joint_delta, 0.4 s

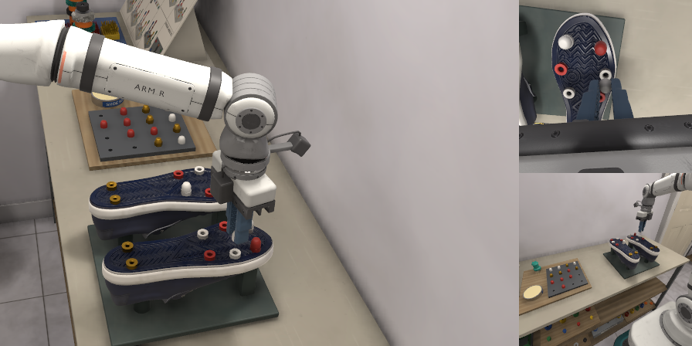R joints 16 16 87 0 77 -28, 555 -142 967, 0 0 -100, 21 -98 0, 14. Torso joints 294. Base. Camera 281 -868 1663, 30 74 -60, 95 -31 10

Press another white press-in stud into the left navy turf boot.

R499502514499484501486
